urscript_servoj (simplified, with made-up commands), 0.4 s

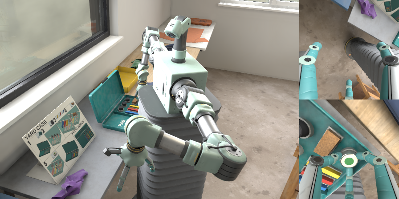R joints 45 102 -124 107 -120 19 37, 36 -568 33, -6 3 -100, -92 38 6, 40, tips 0 -28 146, 24 14 146, -24 15 146. L joints 20 89 -4 121 -109 113 -71, 331 400 360, 6 -27 -96, 37 -89 27, 142, tips 0 82 147, 71 -41 147, -71 -41 147. Torso joints 492. Base. Camera 470 1083 1079, -24 -82 -52, -97 26 4
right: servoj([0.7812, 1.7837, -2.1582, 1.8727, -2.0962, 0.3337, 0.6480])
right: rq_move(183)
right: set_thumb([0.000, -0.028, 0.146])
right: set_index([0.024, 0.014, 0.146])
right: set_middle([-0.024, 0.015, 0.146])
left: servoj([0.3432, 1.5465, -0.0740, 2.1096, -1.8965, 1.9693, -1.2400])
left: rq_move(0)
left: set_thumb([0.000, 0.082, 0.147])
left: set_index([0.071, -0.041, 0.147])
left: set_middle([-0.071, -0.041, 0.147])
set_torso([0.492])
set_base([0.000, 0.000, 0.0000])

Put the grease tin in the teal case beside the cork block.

right: servoj([0.7998, 1.7871, -2.1717, 1.8732, -2.0903, 0.3377, 0.6362])
right: rq_move(210)
right: set_thumb([0.001, -0.018, 0.142])
right: set_index([0.013, 0.009, 0.142])
right: set_middle([-0.012, 0.006, 0.141])
left: servoj([0.7738, 1.3045, -0.6217, 1.9661, -2.0385, 1.9397, -1.1389])
set_base([0.000, 0.000, 0.0001])
